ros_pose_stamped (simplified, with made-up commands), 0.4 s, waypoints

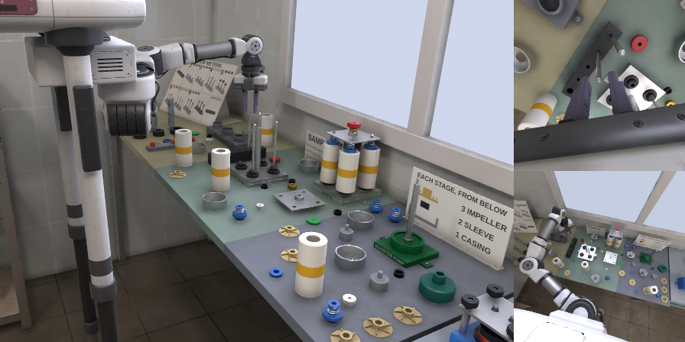R 750 309 190, 1 0 -100, 76 -65 1, 24. Base. Camera -38 -1109 588, 47 80 -36, 87 -49 4
pose: {position: {x: 0.7504, y: 0.3092, z: 0.1898}, orientation: {x: 0.908, y: 0.419, z: 0.004, w: 0.003}}
gripper: {position: 0.0244}
base: {forward: 0.0000, left: 0.0000, turn_left: 0.000}

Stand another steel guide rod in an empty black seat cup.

pose: {position: {x: 0.7505, y: 0.3089, z: 0.1512}, orientation: {x: 0.908, y: 0.419, z: 0.004, w: 0.004}}
base: {forward: -0.0001, left: 0.0002, turn_left: 0.000}
